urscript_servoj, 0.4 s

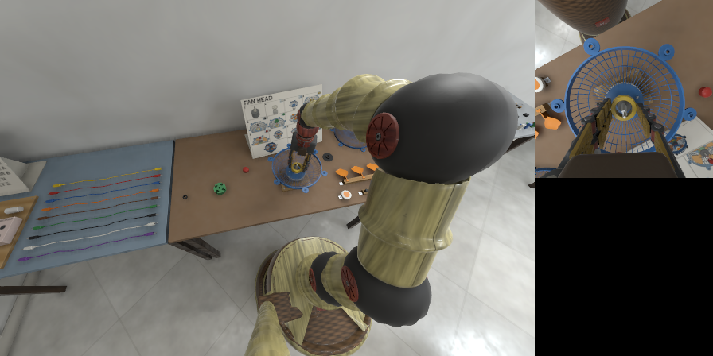R joints 3 -3 27 108 0 47 -163, 484 -25 125, 0 0 -100, 35 94 0, 50. Torso joints 113. Base. Camera 43 181 789, 51 -8 -86, -15 -99 0
servoj([0.0587, -0.0518, 0.4747, 1.8931, 0.0064, 0.8199, -2.8520])
rq_move(159)
set_torso([0.113])
set_base([0.000, 0.000, 0.0000])

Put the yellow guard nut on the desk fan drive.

servoj([0.0575, -0.0451, 0.4828, 1.8949, 0.0064, 0.8036, -2.8510])
rq_move(176)
